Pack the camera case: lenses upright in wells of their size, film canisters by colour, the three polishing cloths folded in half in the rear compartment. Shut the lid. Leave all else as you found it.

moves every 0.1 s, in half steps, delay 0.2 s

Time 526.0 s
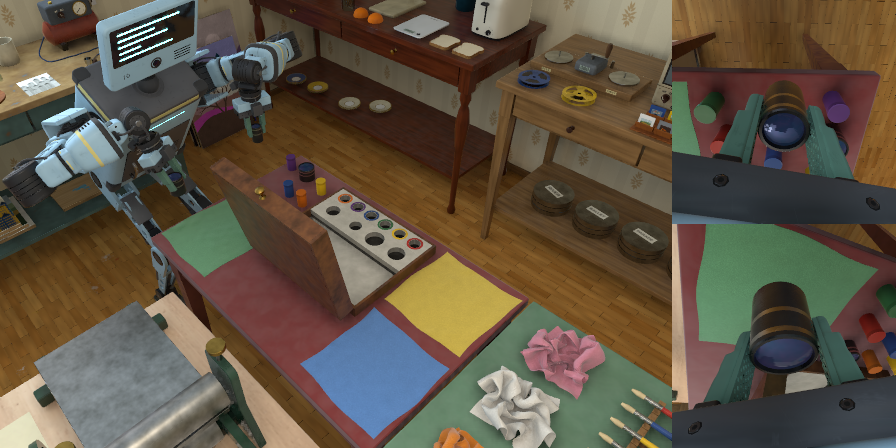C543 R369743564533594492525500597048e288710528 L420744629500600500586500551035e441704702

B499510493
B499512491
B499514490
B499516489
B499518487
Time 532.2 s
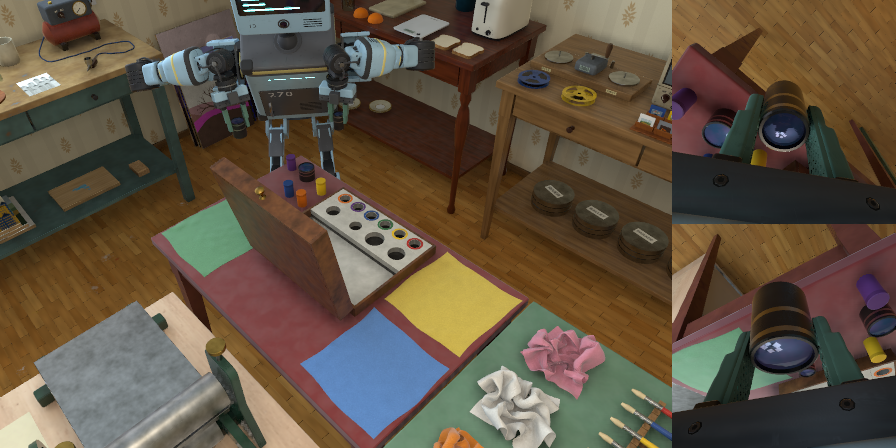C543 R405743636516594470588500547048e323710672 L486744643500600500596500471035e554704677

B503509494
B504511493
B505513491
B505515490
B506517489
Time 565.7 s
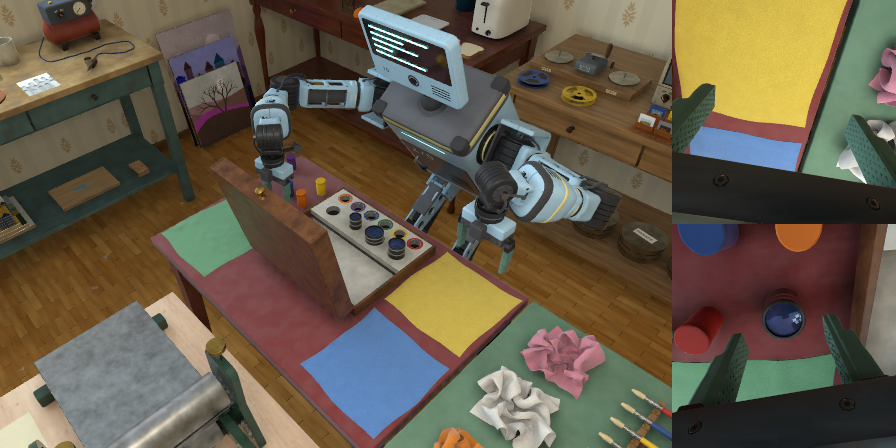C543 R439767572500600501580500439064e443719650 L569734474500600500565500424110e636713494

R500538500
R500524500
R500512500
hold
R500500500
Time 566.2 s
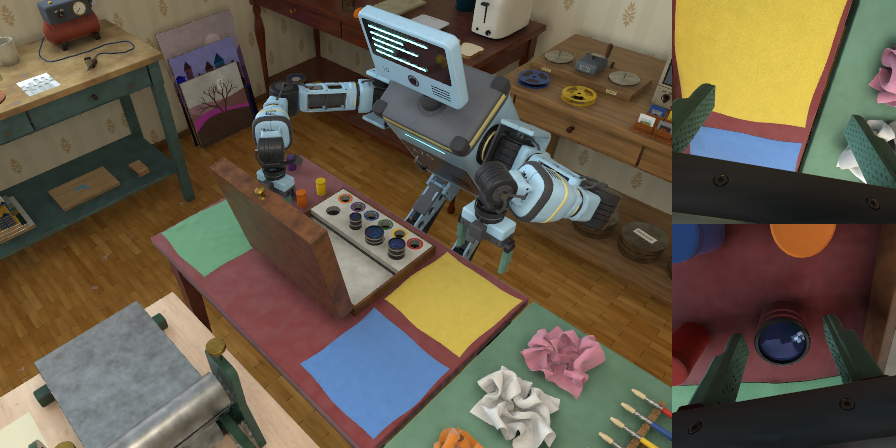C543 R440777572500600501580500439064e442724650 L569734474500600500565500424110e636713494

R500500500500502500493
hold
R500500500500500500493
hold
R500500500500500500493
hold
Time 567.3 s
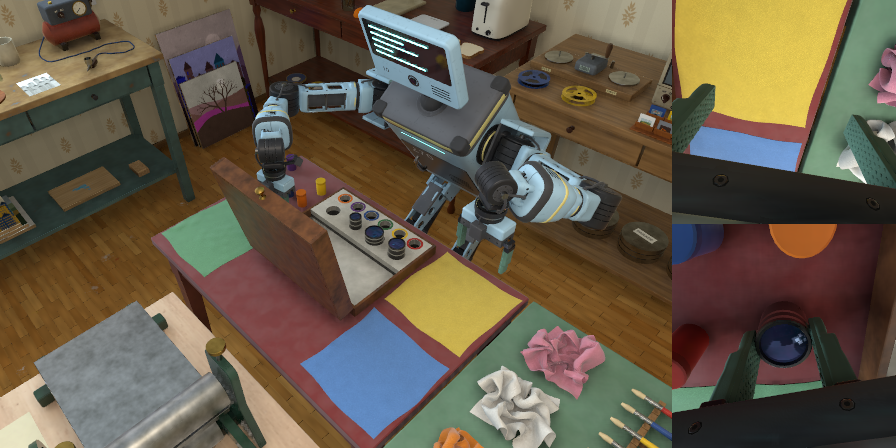C543 R439777572500600500579500439041e442724650 L569734474500600500565500424110e636713494

hold
hold
hold
R500478500
R500452500
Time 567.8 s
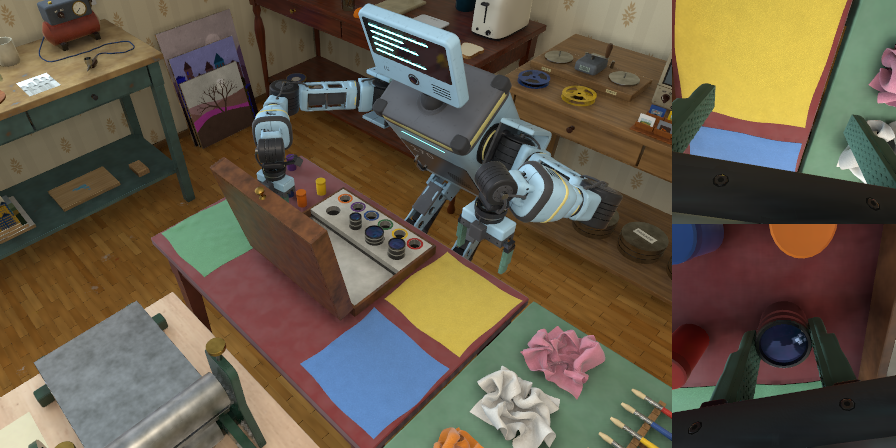C543 R439777572500600500579500439041e442723650 L569734474500600500565500424110e636713495

R501428499
R506418500
R524430497500498500500
R546452491500494500500
R570478485500492500500e508480485
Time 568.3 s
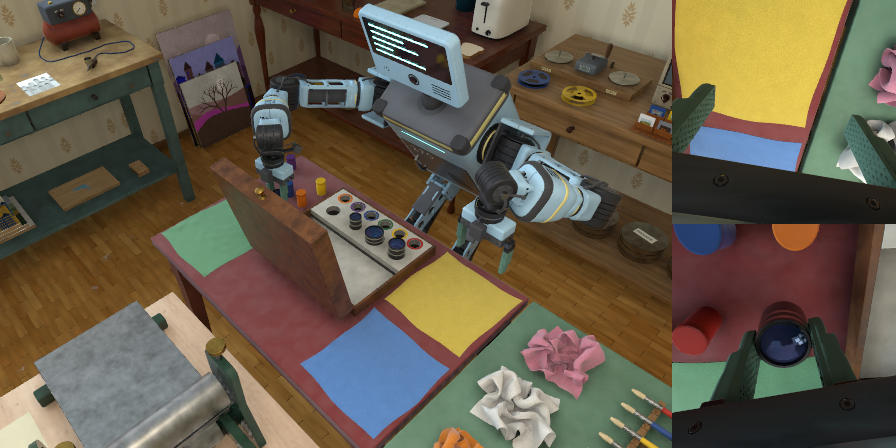C543 R440766572500600500579500439041e443718649 L569734474500600500565500424110e636713495

R584494483500492500500
R590500483500492500500
R592498482499490499500
R592500482499490499500
R589502482499492499500e513490464
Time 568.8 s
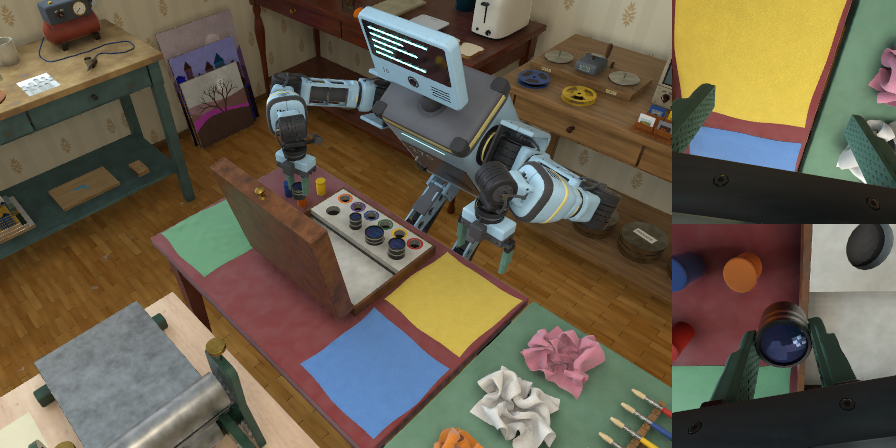C543 R459757569499600500583501444041e445713644 L569734474500600500565500424110e635714494

R574516487501494499500e513494464
R554532488501494499500
R529542493
R509540498
R500524500
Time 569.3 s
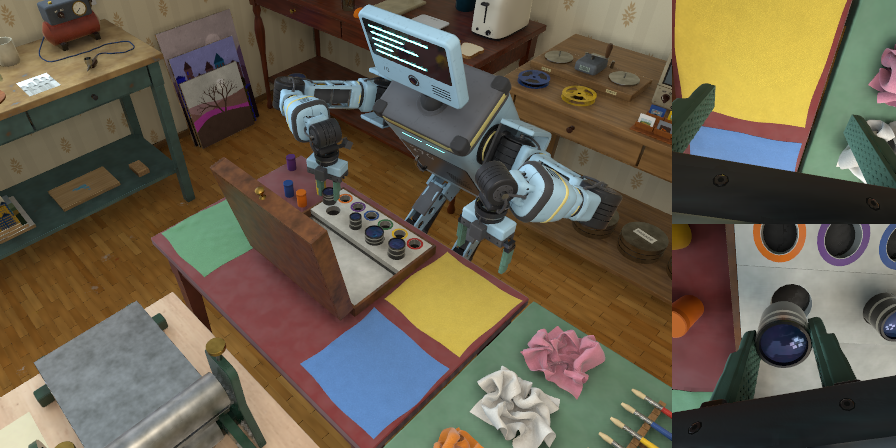C543 R480761564500600500587500451041e448713635 L569734474500600500565500424110e636713494

hold
hold
hold
R499500501
R497502500
R497506500
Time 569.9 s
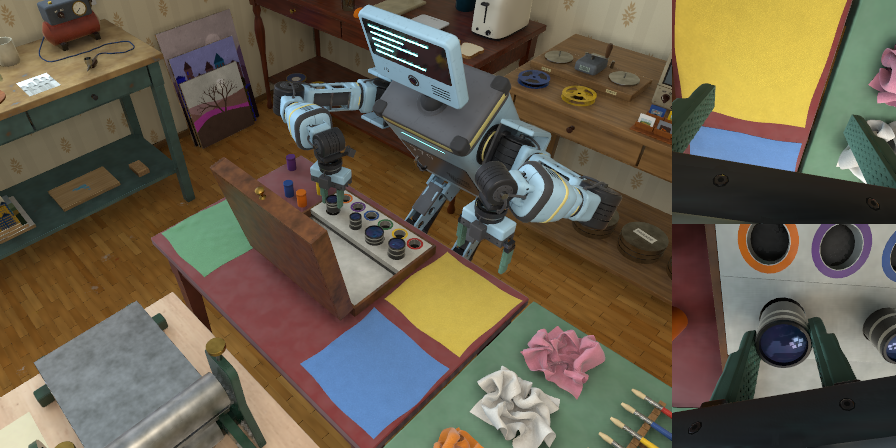C543 R481766564500600500587500451041e447716634 L569734474500600500565500424110e636713494

R500510500
R500510500
R500510500
R500510500
R500510500
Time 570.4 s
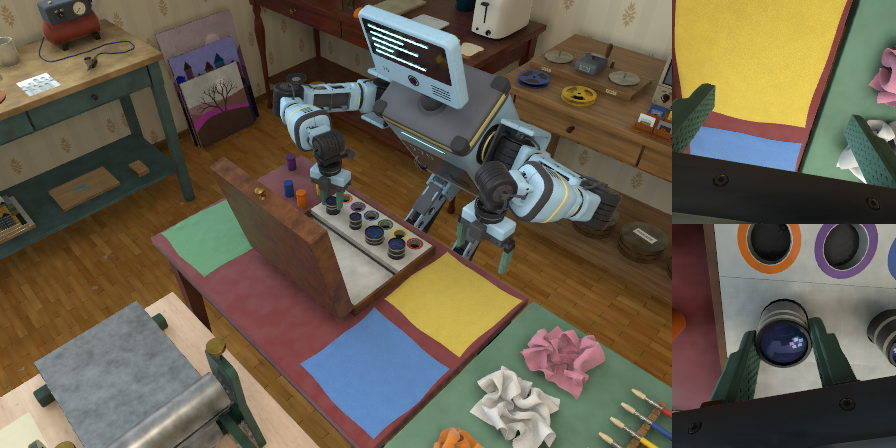C543 R481768564500600500587500451041e447717634 L569734474500600500565500424110e636713494

R500510500
R500508500
R500508500
R500510500
R500510500
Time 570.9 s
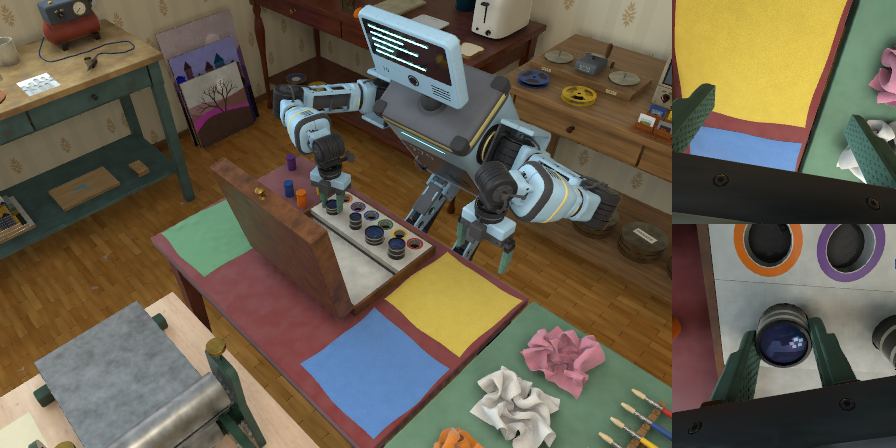C543 R481771564500600500587500451041e447718634 L569734474500600500565500424110e636713494

R500508500
R500510500
R500500500
hold
hold
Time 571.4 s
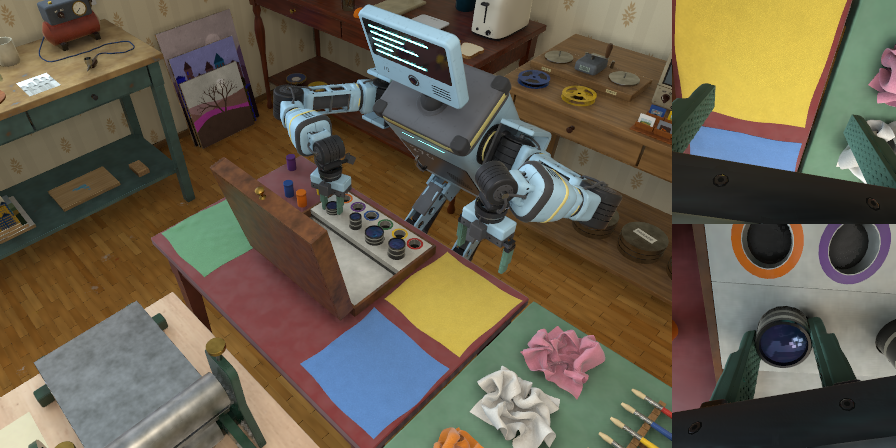C543 R481773564500600500587500451041e447719634 L569734474500600500565500424110e636713494

hold
hold
hold
R500500500500500500514
hold
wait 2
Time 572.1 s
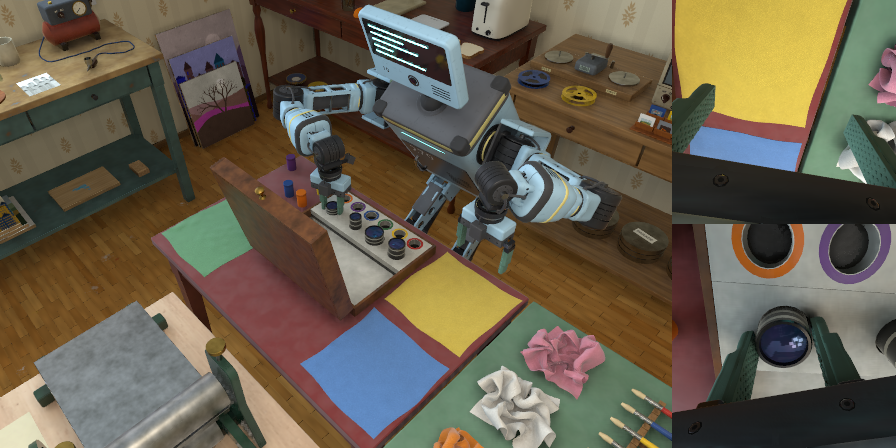C543 R481773564500600500587500451052e447719634 L569734474500600500565500424110e636713494

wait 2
R501480501
R501458501
R497440503
R491434508500498500497
R472450523500490500500
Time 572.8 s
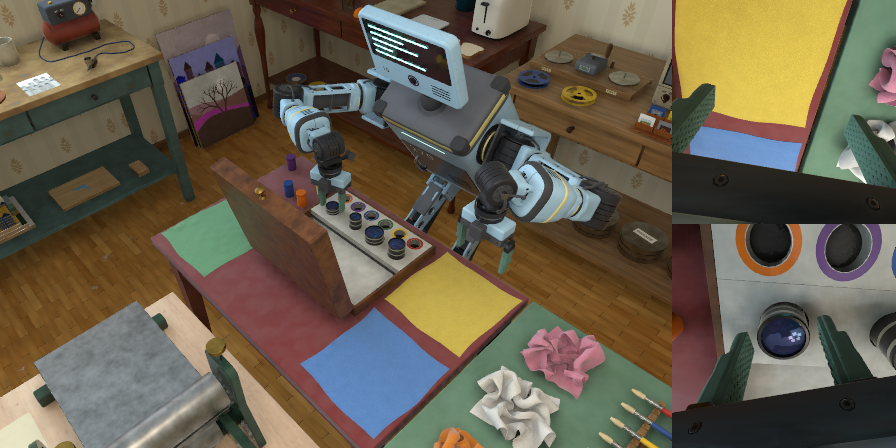C543 R481768564500600500587500451055e447717634 L569734474500600500565500424110e636713494

R452474536500480500500e486492547
R438490545500474500500e481502563
R434498552501474501500e483508564
R434508552501478501500e484516563
R437512549500482500500e487518563
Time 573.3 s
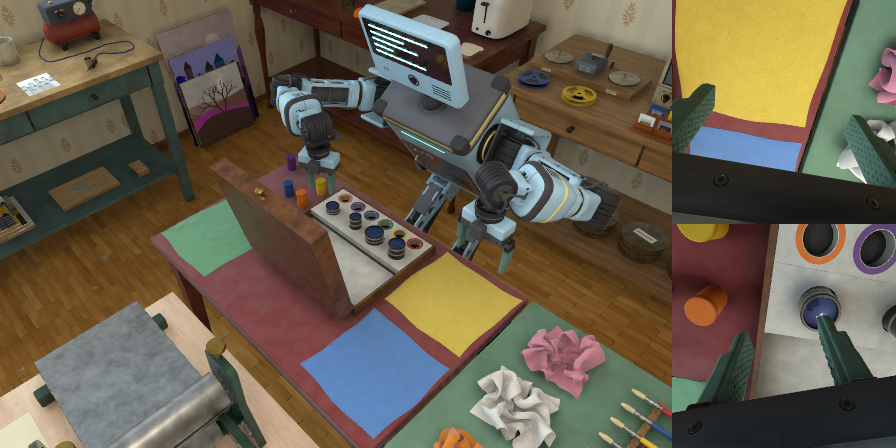C543 R473757570500600499592499460055e445714644 L569734474500600500565500424110e636713495

R450514537
R468516524501498501500
R485508511
R496504504
hold
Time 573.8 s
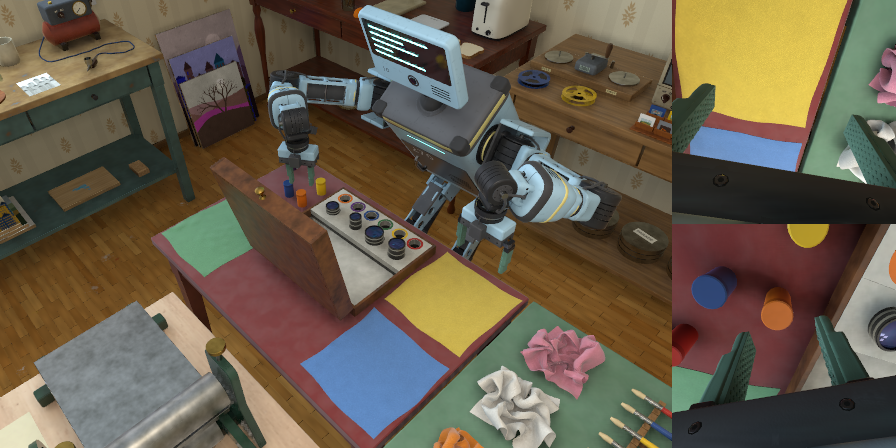C543 R457760583500600500597500475052e442718658 L569734474500600500565500424110e636713494

hold
R500510500
R499522499
R499536499
R500544497
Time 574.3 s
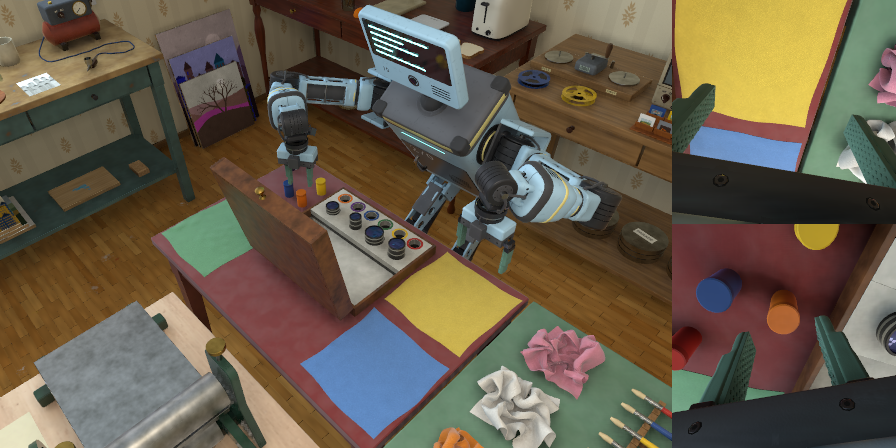C543 R456762583500600500597500475052e442719659 L569734474500600500565500424110e636713494

R499548499
R499546499
R500536500
R500524500e500504500
R500512500
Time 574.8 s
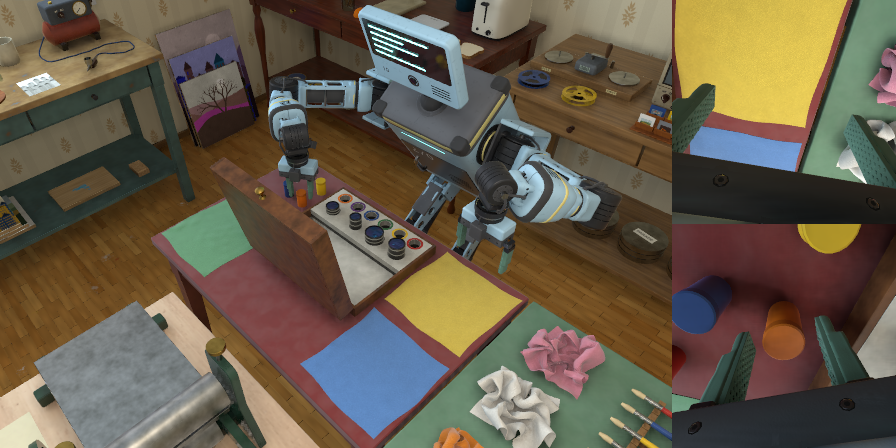C543 R456773583500600500597500475052e441724659 L569734474500600500565500424110e636713494

hold
hold
R500498500500500500496
hold
R500500500500500500496
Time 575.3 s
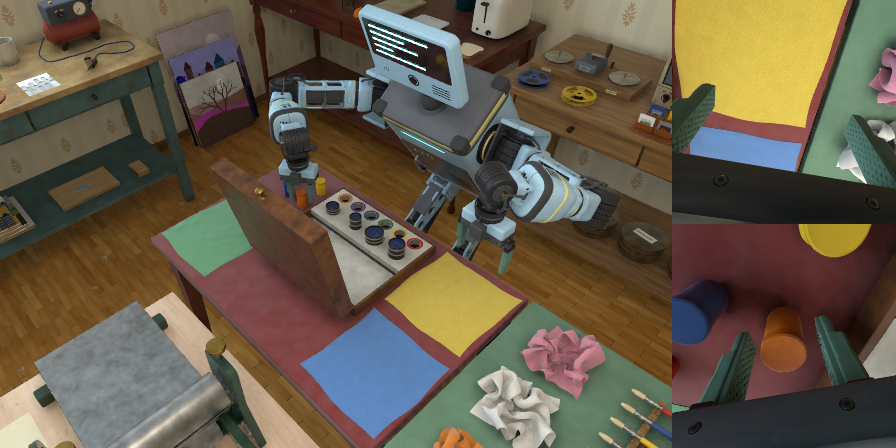C543 R456776583500600500597500475050e441725659 L569734474500600500565500424110e636713495

hold
R500500500500500500496
R500500500
R500500500500500500496
hold
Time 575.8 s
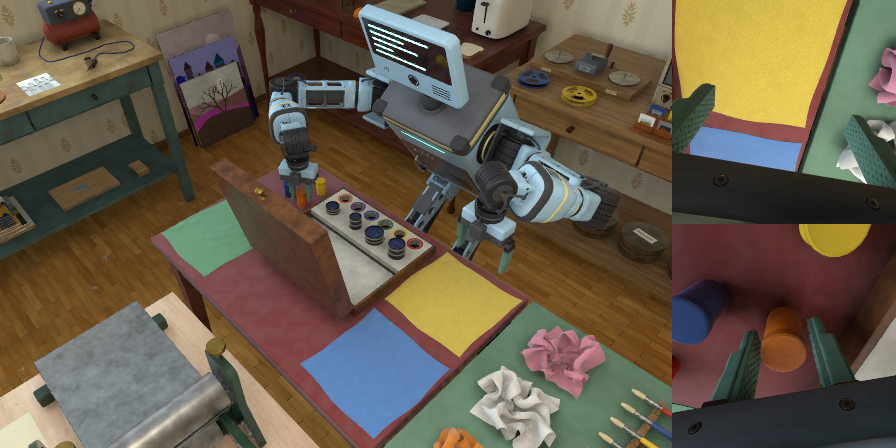C543 R456776583500600500597500475040e441725659 L569734474500600500565500424110e636713495

R500500500500500500496
hold
R500500500500500500496
hold
R500500500500500500496
hold
R500500500500500500505
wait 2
R500478500
R500452500
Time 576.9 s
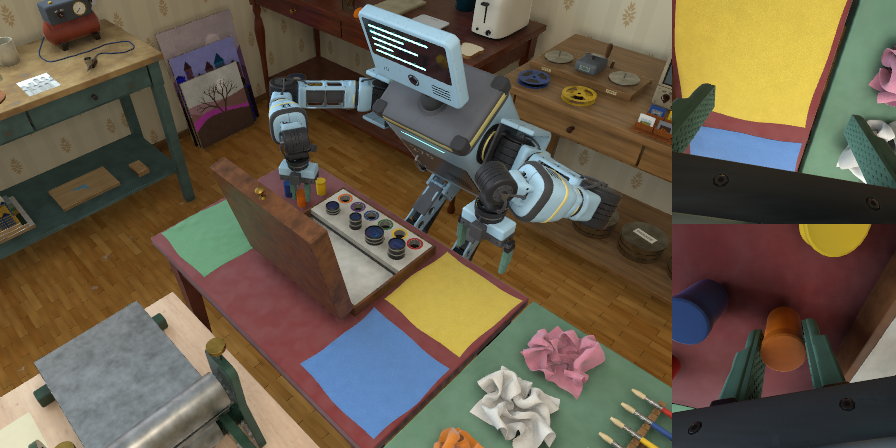C543 R456776583500600500597500475031e441725659 L569734474500600500565500424110e636713495

R500426500
R506416500
R529430496e506464489
R556456493e507470481
R577480490e507480469
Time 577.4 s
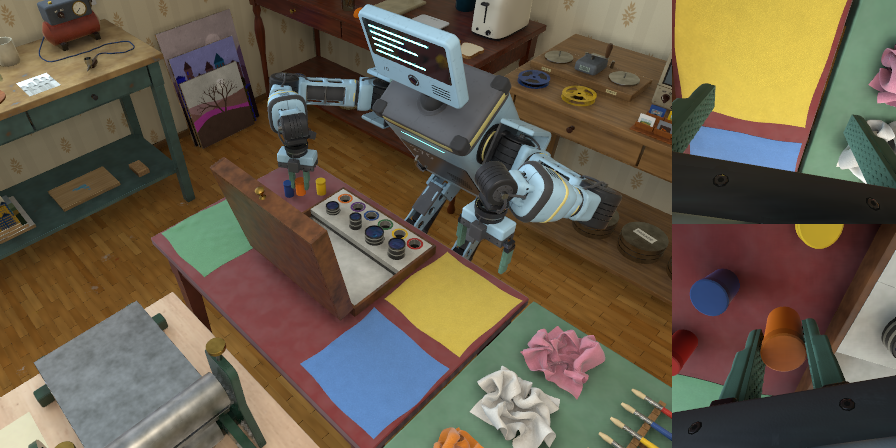C543 R456762583500600500597500475031e442719658 L569734474500600500565500424110e636713495

R591494487e507484464
R597498485e511484452
R594504488e512486451
R577520490
R557536491
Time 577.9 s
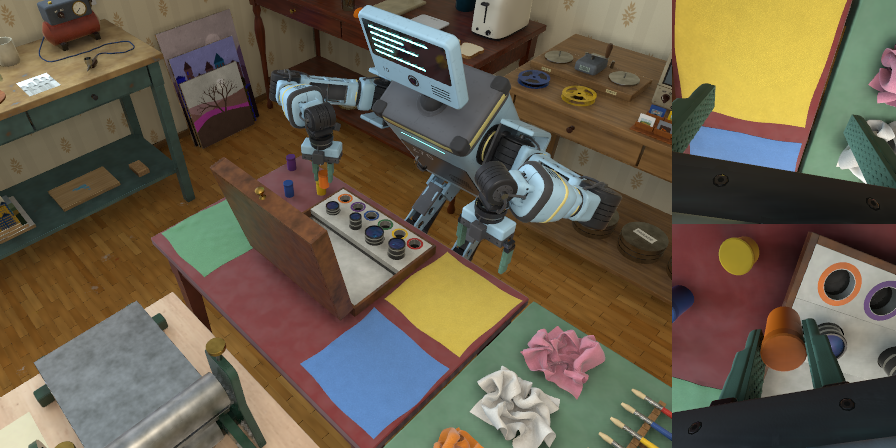C543 R475756580499600500597501475031e444713649 L569734474500600500565500424110e636713494

R531542496
R510540499
R500524500499500499500
hold
R500500500
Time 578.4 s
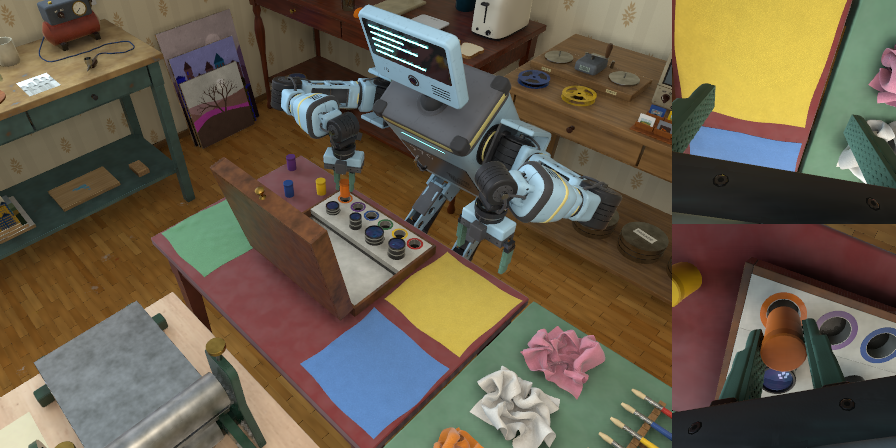C543 R490764578500600500597500475031e445715641 L569734474500600500565500424110e636713494

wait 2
R497502500
R497504500
R500508500
R500510500
R500512500
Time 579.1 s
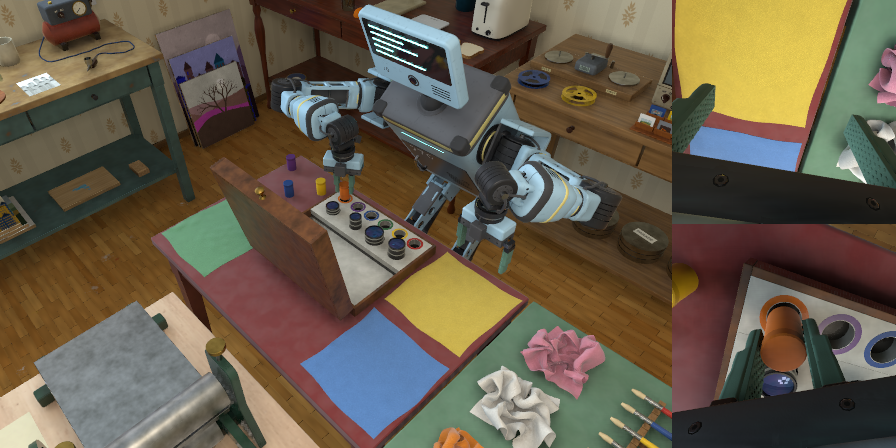C543 R490766578500600500597500475031e445716641 L569734474500600500565500424110e636713494

R500512500
R500510500
R500510500
R500512500
R500512500
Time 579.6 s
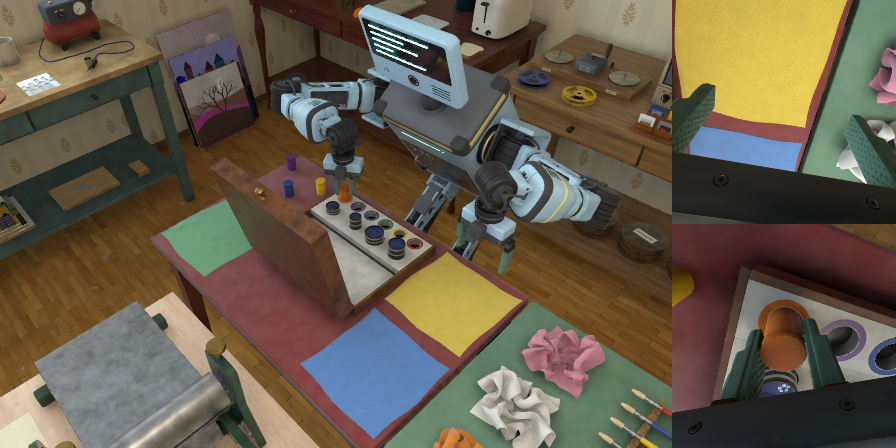C543 R490769578500600500597500475031e445718641 L569734474500600500565500424110e636713494

R500510500
R500510500
R500512500
R500500500
hold
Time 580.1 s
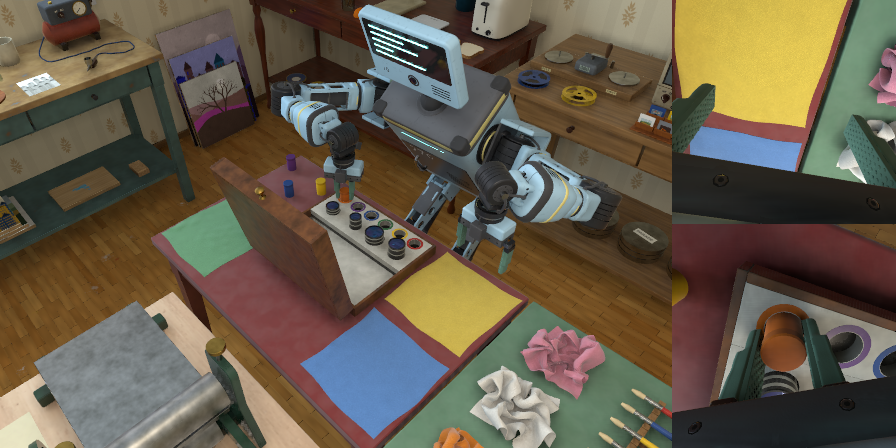C543 R490772578500600499597500475031e444720641 L569734474500600500565500424110e636713494

hold
hold
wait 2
R500500500500500500512
hold
hold
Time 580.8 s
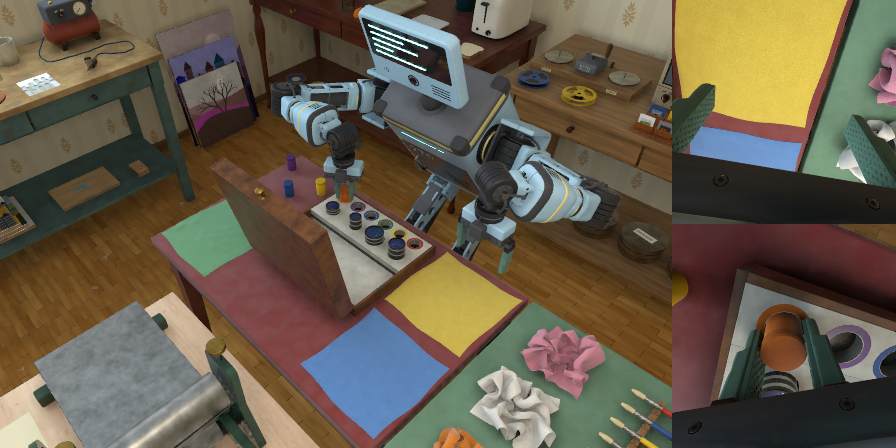C543 R490772578500600500597500475031e444720641 L569734474500600500565500424110e636713494

hold
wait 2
R500478500
R499454501500500500509
R494436508
R485436519500502500500
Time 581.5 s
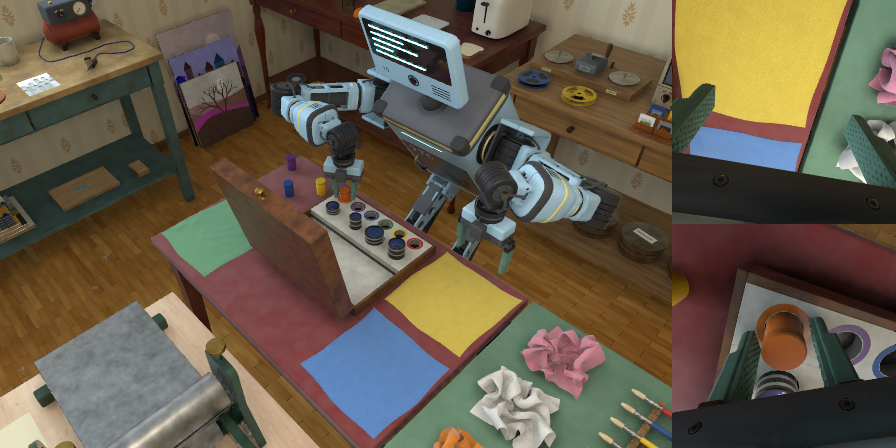C543 R490770578500600500597500475043e445719641 L569734474500600500565500424110e636713494

R466456539500506500500
R447482561500510500500e488496579
R438496572501512499500e487506596
R437500573501512499500e491514597
R438502572500512500500e497518600
